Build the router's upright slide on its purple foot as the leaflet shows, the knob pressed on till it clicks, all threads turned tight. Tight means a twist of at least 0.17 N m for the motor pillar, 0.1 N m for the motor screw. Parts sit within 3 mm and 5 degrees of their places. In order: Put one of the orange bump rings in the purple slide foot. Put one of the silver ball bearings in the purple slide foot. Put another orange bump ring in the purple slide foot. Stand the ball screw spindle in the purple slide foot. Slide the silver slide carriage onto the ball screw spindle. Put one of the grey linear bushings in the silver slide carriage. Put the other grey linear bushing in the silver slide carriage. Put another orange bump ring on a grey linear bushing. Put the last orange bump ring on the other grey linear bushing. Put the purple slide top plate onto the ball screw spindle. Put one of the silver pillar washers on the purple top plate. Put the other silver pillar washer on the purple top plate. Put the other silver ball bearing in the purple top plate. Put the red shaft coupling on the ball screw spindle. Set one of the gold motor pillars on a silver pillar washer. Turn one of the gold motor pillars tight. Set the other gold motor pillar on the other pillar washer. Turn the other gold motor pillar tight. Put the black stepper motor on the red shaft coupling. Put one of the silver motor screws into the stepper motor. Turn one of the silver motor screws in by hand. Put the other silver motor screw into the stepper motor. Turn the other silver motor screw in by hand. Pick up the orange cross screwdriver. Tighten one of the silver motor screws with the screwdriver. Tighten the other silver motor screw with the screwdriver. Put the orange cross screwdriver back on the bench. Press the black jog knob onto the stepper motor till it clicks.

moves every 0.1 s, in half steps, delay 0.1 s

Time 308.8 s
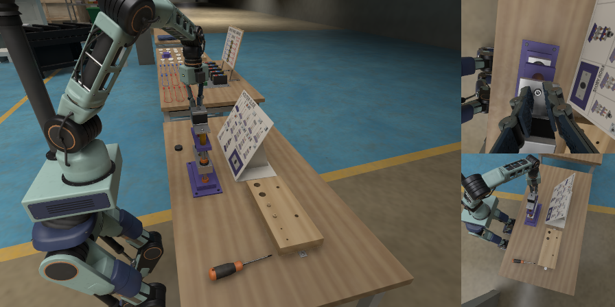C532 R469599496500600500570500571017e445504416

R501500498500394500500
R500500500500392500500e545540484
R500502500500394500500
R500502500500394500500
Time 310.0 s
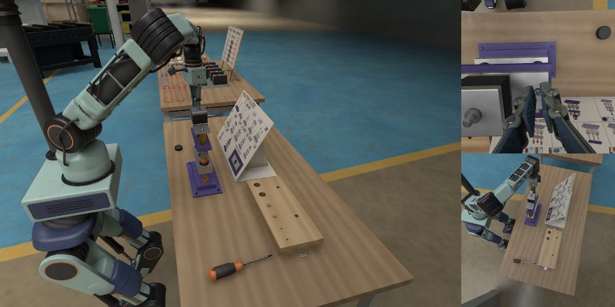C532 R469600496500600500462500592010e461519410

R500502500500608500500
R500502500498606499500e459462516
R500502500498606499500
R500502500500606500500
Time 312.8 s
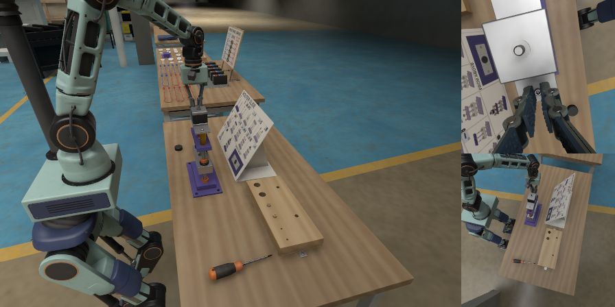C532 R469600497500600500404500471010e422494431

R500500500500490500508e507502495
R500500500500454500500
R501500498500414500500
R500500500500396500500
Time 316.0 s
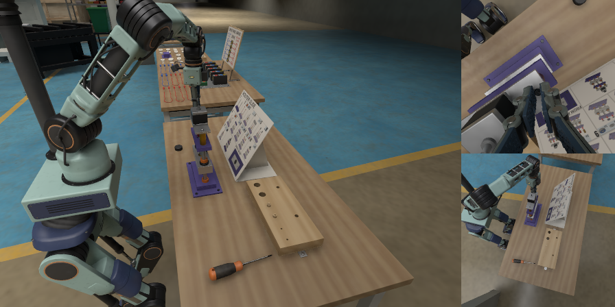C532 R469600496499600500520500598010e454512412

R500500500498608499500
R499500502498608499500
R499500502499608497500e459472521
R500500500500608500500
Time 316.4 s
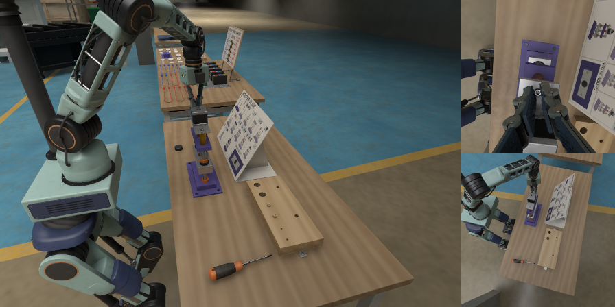C532 R469600496500600500579500561010e445504416

R500500500500608500500
R500500500500608500500
R500500500500608500500
R502500501500606500500
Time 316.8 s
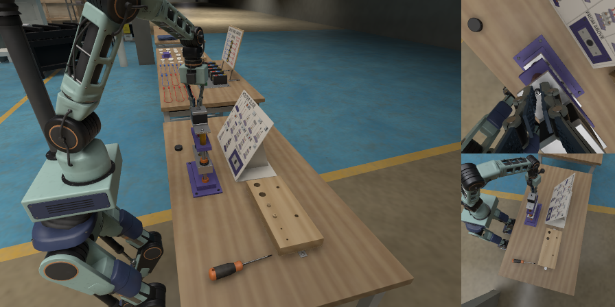C532 R469600496500600501597500475010e436499421

R502500501498606499500e477490517
R502500501498608499500
R502500501500608500500
R502500501500608500500
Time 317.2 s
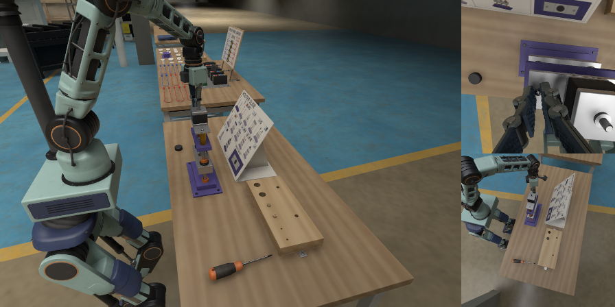C532 R469600496500600500550500413010e431497425

R502500501500608500500
R502500501501608498500
R502500501499608497500e486496508
R500500500498608499500
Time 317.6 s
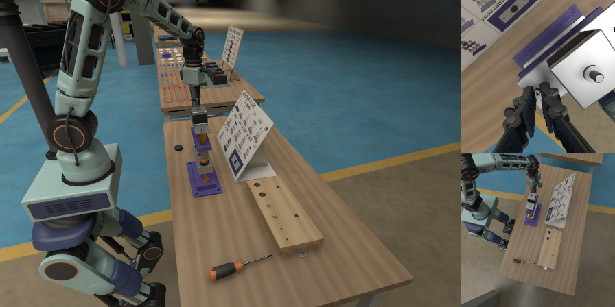C532 R469600496500600501472501404010e426495428

R500500500500610500500
R500500500500608500500
R500500500501602498500
R500500500500564500500
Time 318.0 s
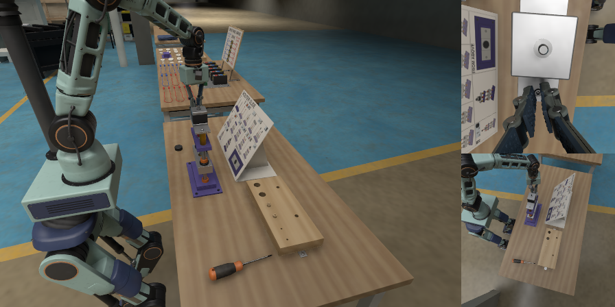C532 R469600496500600500417500445009e423495430

R500500500500524500500
hold
hold
R500500500500500500510
R500500500500500500508
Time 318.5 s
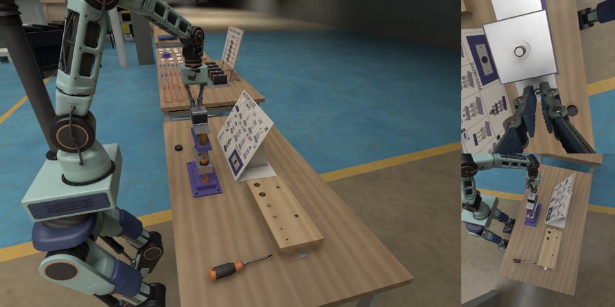C532 R469600496500600500404500471009e422494431

hold
hold
hold
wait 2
R502484501
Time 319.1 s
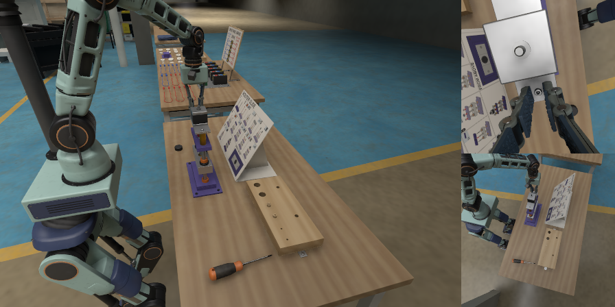C532 R469599497500600500404500471017e422494431

R504464505
R511442513
R518434521500500500527
R520448522
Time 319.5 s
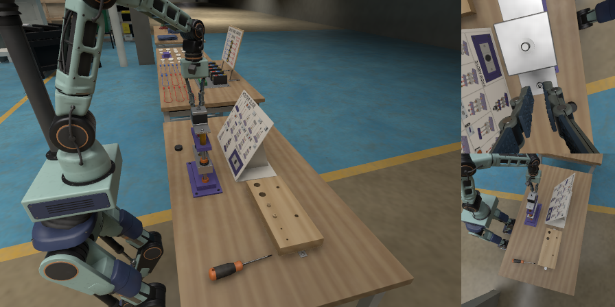C532 R470594497500600500404500471017e421494430

R515472515
R509488509
hold
hold
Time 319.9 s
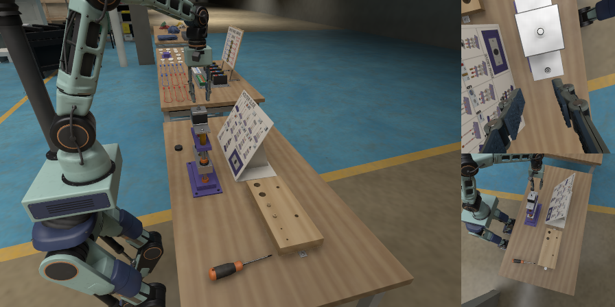C532 R473584501500600500404500471044e423495432

hold
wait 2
B500501500
B500504500
B499509500
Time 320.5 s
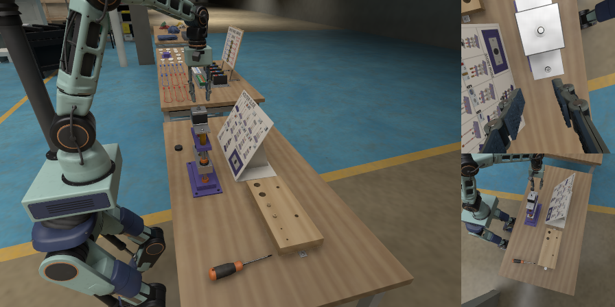C532 R473585501500600500404500471044e423495432

B498513500
B497517500
B496521500
B495525500
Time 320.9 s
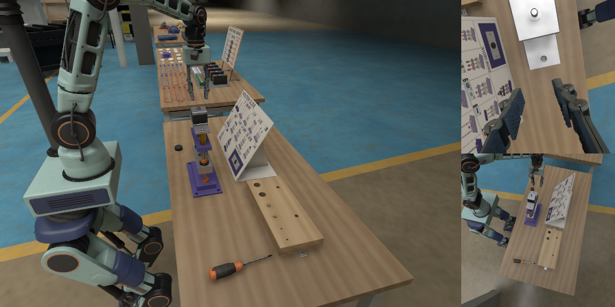C532 R471585507500600501404500471044e421495437

B495528500
B495531501
B495533501
B494535500
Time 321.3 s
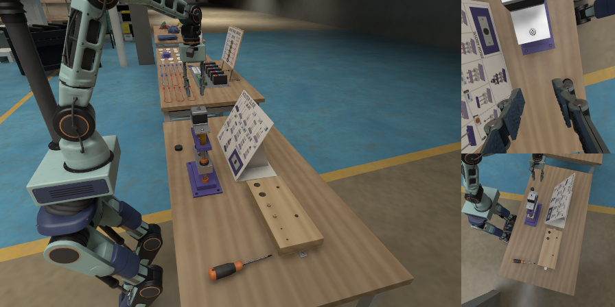C532 R465585519500600501404500470044e415495448

B493536500
B493538500
B494538500
B494538500
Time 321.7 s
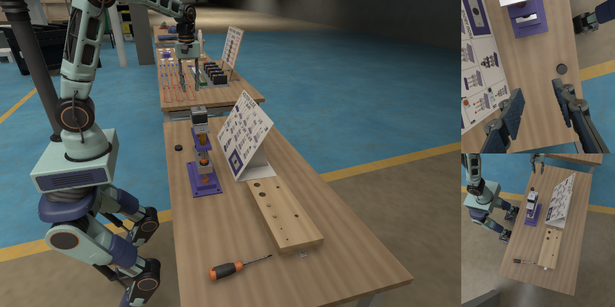C532 R458585534500600500404500470044e408495462

B494537500
B493536501
B494534501
B494532500
